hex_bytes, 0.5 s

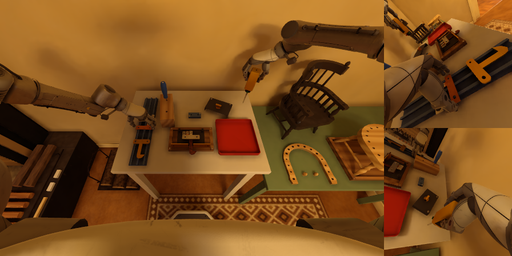R 290 460 608, 2 100 3, -90 0 43, 36, tips 14 23 134, 24 75 135, 7 75 135, -11 75 131. L -258 650 463, 2 100 0, -100 2 1, 88, tips 10 1 133, 26 -103 135, 7 -103 135, -11 -46 61. Base. Head 0 55. Camera 683, 0 82 57, 100 0 0

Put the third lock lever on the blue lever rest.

800800800800800800CCD8008008008008008008008008008008008009F445C6918008008000F57F183B8017F47DF8008007DA801801817873800800800800800
